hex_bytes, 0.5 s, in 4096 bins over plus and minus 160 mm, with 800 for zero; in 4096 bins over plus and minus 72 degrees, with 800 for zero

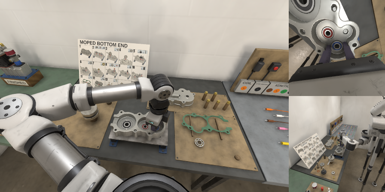R 50 490 304, 0 100 0, 46 0 89, 38. Base. Camera 1389, 0 71 71, 100 0 0

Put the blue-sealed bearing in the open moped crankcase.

806800751800800800A3B800800800
